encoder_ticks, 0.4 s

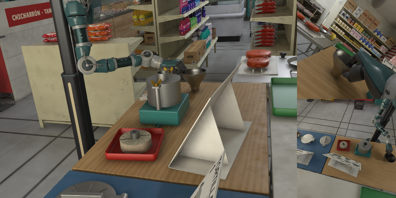R joints 2 13 -24 95 -40 -36 58, 578 -111 87, 54 -4 -84, 84 -8 54, 0, tips 15 37 124, 24 50 125, 6 52 125, -10 40 64, -21 39 58. Torso joints 843. Base. Camera 651 -1730 588, -16 92 -36, 99 13 -9
2067,2195,1779,3123,1598,1643,2702,0,15,37,124,24,50,125,6,52,125,-10,40,64,-21,39,58,843,0,0,2048

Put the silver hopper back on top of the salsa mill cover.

2068,2201,1777,3140,1612,1631,2691,0,18,58,116,22,41,121,6,43,120,-10,40,61,-20,39,54,843,0,0,2048
